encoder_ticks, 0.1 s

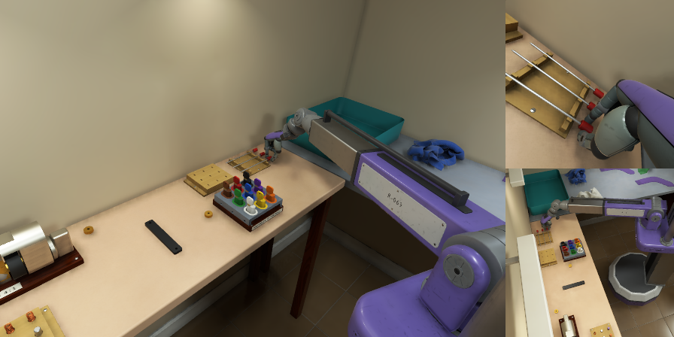R joints 4 86 233 23 -54 -33, 854 22 25, -2 6 -100, 93 38 0, 0, tips 15 37 122, 15 64 122, 6 36 87, -9 31 78, -18 32 70. Torso joints 644. Base. Camera -134 577 684, 76 -37 -54, -39 -92 8
2092,3022,233,2306,1428,1673,0,15,37,122,15,64,122,6,36,87,-9,31,78,-18,32,70,644,0,0,2048

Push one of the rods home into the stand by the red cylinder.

2092,3022,233,2306,1428,1673,0,15,35,122,16,63,122,6,37,87,-9,31,78,-18,33,71,644,0,0,2048
